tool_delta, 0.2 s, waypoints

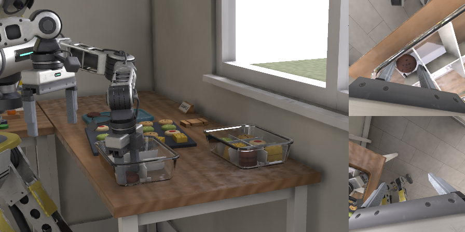R -264 268 1116, 1 100 0, -50 0 -86, 110. L -132 463 1351, 5 99 10, 46 -11 88, 56. Base. Camera 1268, -1 22 97, 100 3 0

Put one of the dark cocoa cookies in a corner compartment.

R500500500 L500499486500500500501 B500500500
